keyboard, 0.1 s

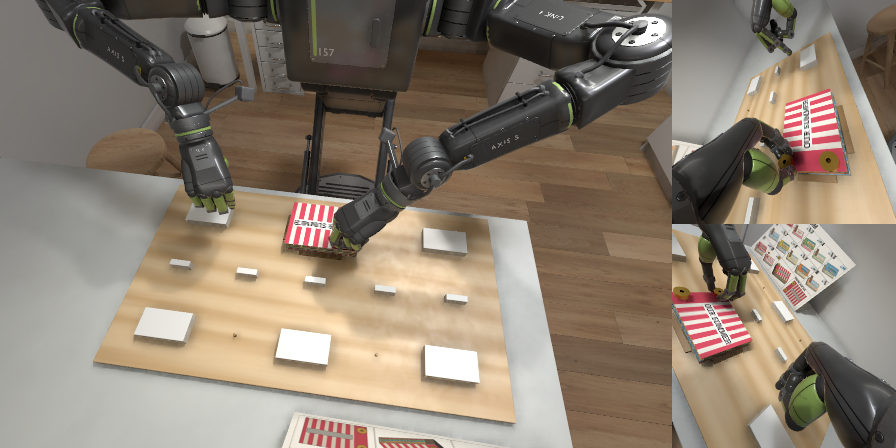R -199 533 388, 0 100 0, 36 0 -93, 0, tips 21 44 80, 17 48 125, 6 43 74, -10 41 66, -22 39 60. L 43 580 341, 0 100 1, 94 0 33, 14, tips 17 -33 124, 23 -61 125, 5 -63 124, -10 -40 59, -21 -40 54. Base. Camera 636, 1 84 54, 100 -2 0

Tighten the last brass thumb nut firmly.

L> e5 x14 thumb 0 1 1 index 0 -2 1 ring 0 -1 -1 little 0 -1 -2
